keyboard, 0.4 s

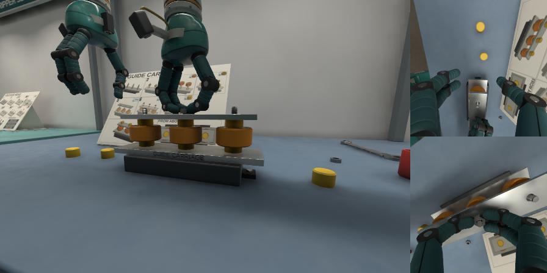R -33 -1 261, 1 100 0, -77 1 64, 13, tips 0 -15 129, 12 15 131, -12 15 130. L -216 -55 315, 0 100 1, 29 -1 96, 65, tips 0 42 146, 12 -41 147, -12 -41 147. Base. Camera 99, 0 14 99, 100 0 0

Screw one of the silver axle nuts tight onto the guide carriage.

R> e14 x5 thumb 0 3 -3 index 0 -5 -2 middle 0 -3 -2
